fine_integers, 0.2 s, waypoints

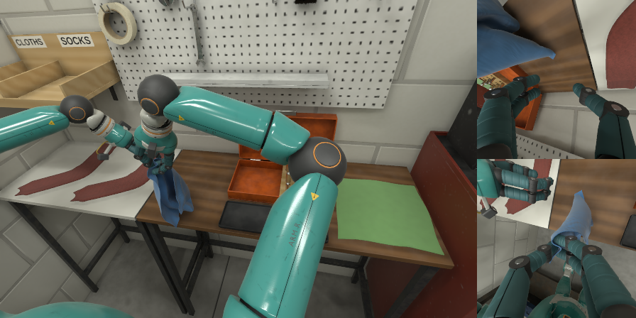R 475 36 224, 21 41 -89, 20 -91 -37, 0, tips 0 -5 147, 12 4 148, -12 4 147. L 605 135 151, 31 -44 -84, 55 81 -21, 50, tips 0 34 146, 12 -33 147, -12 -33 147. Base. Camera 45 -280 596, 78 18 -61, 17 -98 -7
47529,3625,22386,-27064,-2170,-3485,0,0,-530,14654,1151,372,14753,-1152,425,14688,60508,13542,15128,7141,25624,-4864,4998,0,3408,14563,1152,-3301,14674,-1151,-3299,14684,0,0,0

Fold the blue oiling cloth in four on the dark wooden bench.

48643,1540,26410,-27689,-4417,-3919,23,0,1660,13435,1152,-1331,13853,-1152,-1164,13917,59707,14106,15709,9449,23538,-6572,5014,0,3390,14560,1151,-3291,14700,-1152,-3301,14703,-45,1,-1
